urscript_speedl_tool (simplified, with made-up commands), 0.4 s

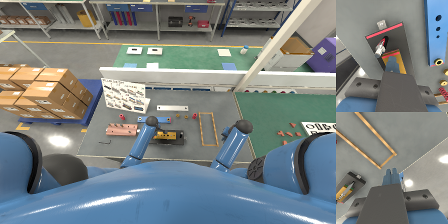R 382 751 220, 0 100 1, 82 0 -58, 5. L -98 844 288, 0 100 0, 53 0 85, 0. Base. Head 0 60. Camera 928, 0 87 50, 100 0 0

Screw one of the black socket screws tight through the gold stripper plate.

right: speedl(in_tool([0.000, 0.000, 0.000, 0.00, 0.00, 0.00]), a=5)
right: rq_move(235)
left: speedl(in_tool([0.000, 0.000, 0.005, 0.01, 0.00, -1.49]), a=5)
left: rq_move(254)
set_base([0.000, 0.000, 0.000])
set_head([0.00, 0.00])
